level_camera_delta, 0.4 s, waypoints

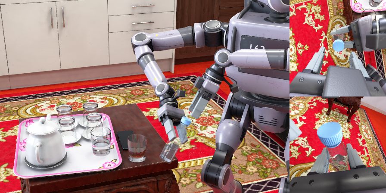R 122 745 1326, 20 46 -86, -78 -45 -42, 45. L 175 652 1347, -45 88 -16, 0 18 98, 65. Camera 908, 0 41 91, 100 -1 0

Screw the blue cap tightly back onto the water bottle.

R436505514501514488494 L546481516509481518507
